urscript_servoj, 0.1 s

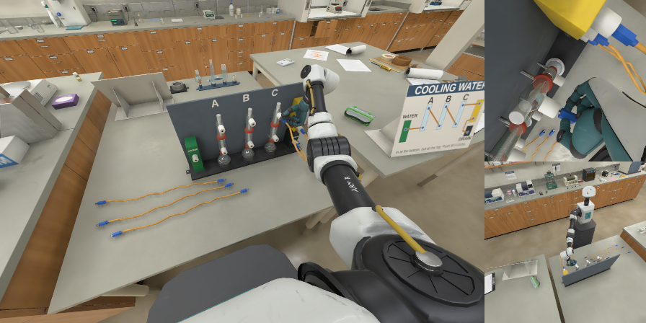R joints 61 30 50 41 -110 86, 589 -401 263, 17 86 -49, 2 -50 -87, 1, tips 16 35 106, 19 58 107, 6 45 63, -10 43 56, -22 42 51. Torso joints 371. Base. Head -19 49. Camera 74 -32 708, 61 -22 -77, -33 -94 0
servoj([1.0716, 0.5187, 0.8719, 0.7192, -1.9274, 1.4993])
rq_move(251)
set_thumb([0.016, 0.035, 0.106])
set_index([0.019, 0.058, 0.107])
set_middle([0.006, 0.045, 0.063])
set_ring([-0.010, 0.043, 0.056])
set_little([-0.022, 0.042, 0.051])
set_torso([0.371])
set_base([0.000, 0.000, 0.0000])
set_head([-0.3364, 0.8491])

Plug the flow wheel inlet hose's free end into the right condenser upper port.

servoj([1.0991, 0.5046, 0.8339, 0.6975, -1.9135, 1.4832])
rq_move(255)
set_thumb([0.022, 0.054, 0.094])
set_index([0.023, 0.038, 0.094])
set_little([-0.022, 0.042, 0.050])
set_base([0.000, 0.000, -0.0002])
set_head([-0.3375, 0.8491])
